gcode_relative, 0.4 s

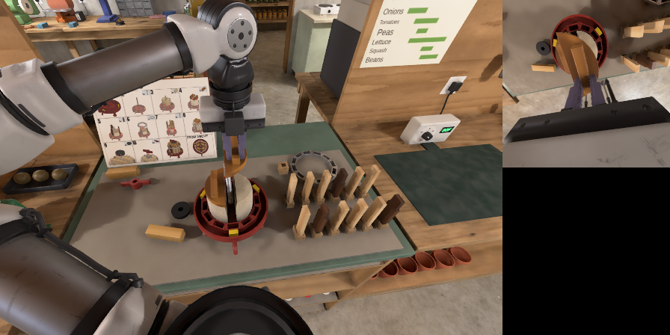R 584 -23 1170, 0 1 -100, 0 -100 -1, 15. Base. Camera 250 -11 1469, 69 -10 -72, -14 -99 0

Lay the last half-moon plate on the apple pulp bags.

G91 G1 X2.0 Y-20.9 Z-76.5 A0.0 B0.0 C0.0 S7.0
